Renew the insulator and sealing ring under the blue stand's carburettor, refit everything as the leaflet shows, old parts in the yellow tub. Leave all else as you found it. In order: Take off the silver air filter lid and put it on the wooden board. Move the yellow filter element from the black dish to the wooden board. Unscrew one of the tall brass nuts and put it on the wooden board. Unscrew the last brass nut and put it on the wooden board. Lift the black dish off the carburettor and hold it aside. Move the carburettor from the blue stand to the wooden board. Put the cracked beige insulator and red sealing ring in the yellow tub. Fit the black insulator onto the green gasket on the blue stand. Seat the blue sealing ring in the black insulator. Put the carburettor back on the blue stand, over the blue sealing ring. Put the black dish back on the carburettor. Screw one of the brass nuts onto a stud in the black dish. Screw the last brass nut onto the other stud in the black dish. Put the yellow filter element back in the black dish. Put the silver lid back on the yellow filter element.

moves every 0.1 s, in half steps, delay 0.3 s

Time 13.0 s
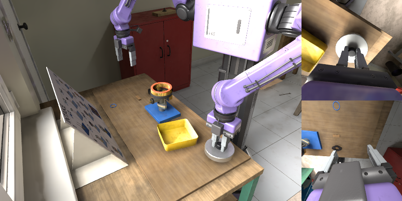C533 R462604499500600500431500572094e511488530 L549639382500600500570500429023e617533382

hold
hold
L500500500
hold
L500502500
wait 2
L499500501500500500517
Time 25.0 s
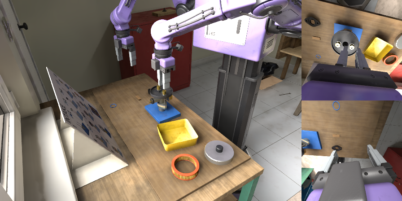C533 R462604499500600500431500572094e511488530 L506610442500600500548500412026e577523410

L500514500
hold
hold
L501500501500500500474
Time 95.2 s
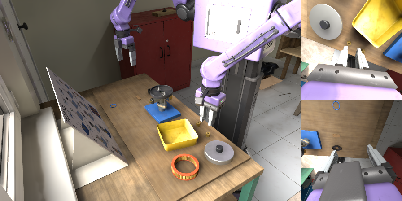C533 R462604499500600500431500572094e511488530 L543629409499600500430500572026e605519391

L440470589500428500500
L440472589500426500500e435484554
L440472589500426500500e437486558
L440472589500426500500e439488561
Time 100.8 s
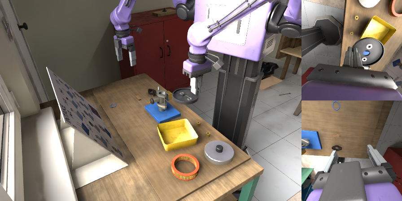C533 R462604499500600500431500572094e511488530 L536608425500600500412500453004e602505403

L555500436
L555500436
L555500436
L555498436
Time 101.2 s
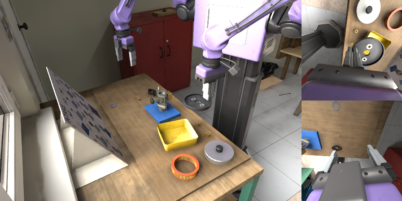C533 R462604499500600500431500572094e511488530 L546608414500600500412500453004e613505399

L555500436
L554500438
L551500440
L545500446
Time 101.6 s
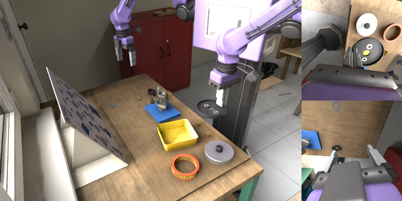C533 R462604499500600500431500572094e511488530 L555608403500600500412500453004e624506396

L539498455
L531498463
L524498473
L517500480
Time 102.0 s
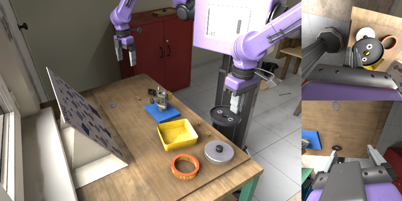C533 R462604499500600500431500572094e511488530 L564609393500600500412500453004e634507395

hold
hold
hold
hold
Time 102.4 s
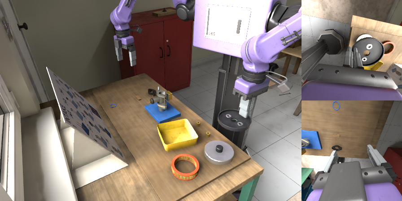C533 R462604499500600500431500572094e511488530 L569608387500600500412500453004e639508395

R511500486500502500486 L500498500
R524502470500504500500
R544504445500508500500
R559506426500512500500
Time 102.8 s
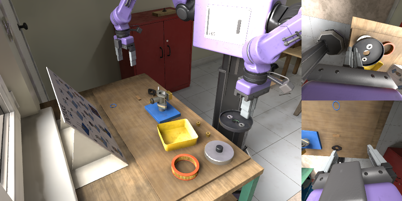C533 R462604499500600500431500572092e511488530 L569609387500600500412500453004e639509395

R570506409500514500500
R576508404500514500500
R579508401499514499500 L500500500
R579508401499514499500
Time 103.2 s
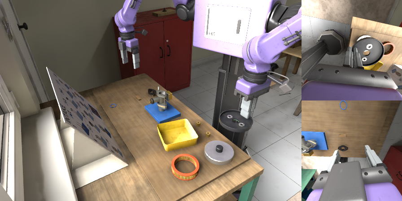C533 R470605490500600500434500575080e514488524 L569608387500600500412500453004e639508395

R579508401499516499500
R579508398499516499500
R579508398499516499500e537516449
R577508402499514499500e518518459
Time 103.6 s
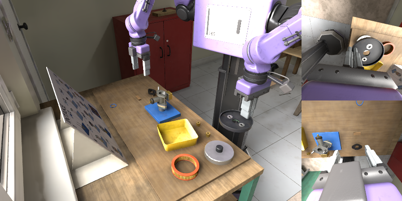C533 R483606473500600501441499581080e522489513 L569608387500600500412500453004e639508395

R569508413499512499500e500516472
R555510430497510500500e487516479
R537518452497508500500e477516483
R521526470e474518486
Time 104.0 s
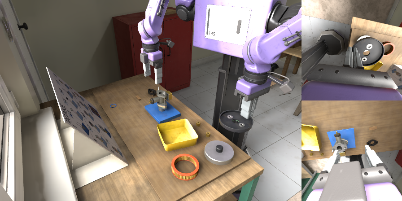C533 R496608456500600501449499586080e528492504 L569608387500600500412500453004e639508395

R511522486e479514490 Le497496503
Re487508496
hold
hold
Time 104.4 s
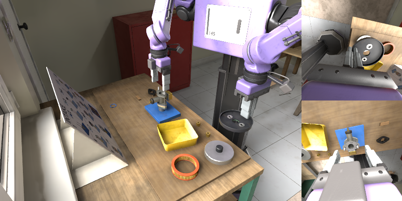C533 R502611448500600500452500588080e526494500 L569608387500600500412500453004e639508395

hold
R497514500
R497532500
R497550500
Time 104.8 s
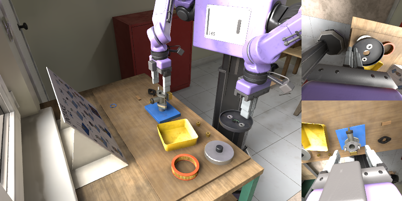C533 R503612447500600500452500588080e524495500 L569608387500600500412500453004e639508395

R499560501
R499566501
R501566501
R501560501
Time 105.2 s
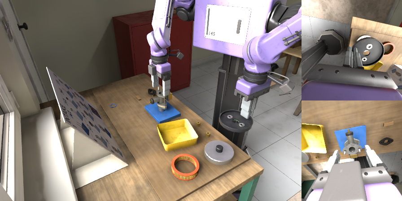C533 R502618447500600500452500588080e523497497 L569608387500600500412500453004e639508395

R500550500
R500530500
R500514500
hold
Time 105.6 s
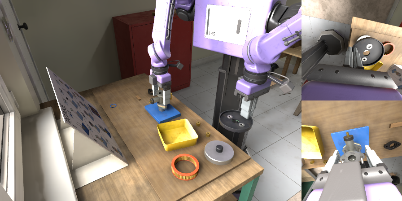C533 R502629447500600500452500588080e521504492 L569608387500600500412500453004e639508395

hold
R500500500500500500460
R500500500500500500460
R500500500500500500460
R500500500500500500490
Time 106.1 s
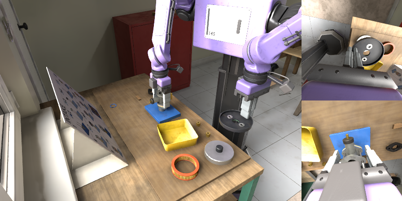C533 R502632447500600500452500588080e520506489 L569608387500600500412500453004e639508395

R500500500500500500490
R500500500500500500490
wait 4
R500482500
R500460500
R500438500
R500426500
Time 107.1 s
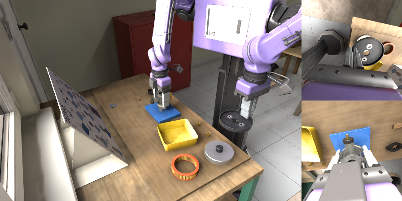C533 R502632447500600500452500588066e520506489 L569608387500600500412500453004e639508395

R500418500
R499418501
R496420501
R490426504
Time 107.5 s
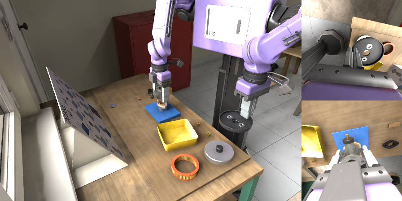C533 R502623447500600500452500588066e522501494 L569608387500600500412500453004e639508395

R476448510
R460474517
R436510527
R415536534
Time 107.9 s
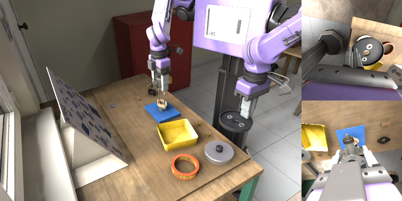C533 R502610448500600500452500588066e525494501 L569609387500600500412500453004e639508395

R400556541
R394566544
R400578544
R412590540
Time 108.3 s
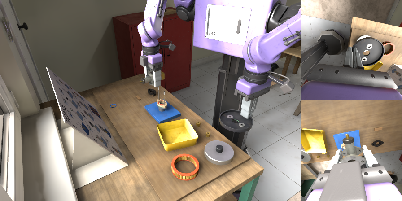C533 R492609451500600500452500588066e519494504 L569608387500600500412500453004e639508395

R435602529
R459608519
R480600509
R493584504
